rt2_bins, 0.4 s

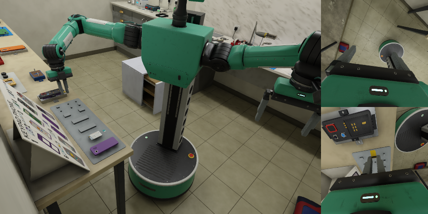R 428 -456 927, 7 19 -98, -93 37 0, 14. L 512 496 1191, 0 0 -100, 0 -100 0, 110. Base. Camera 1051 346 1521, -75 -30 -58, -43 90 9

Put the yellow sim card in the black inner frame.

0 129 78 123 154 118 128 230 128 128 128 128 128 128 0 128 128 128
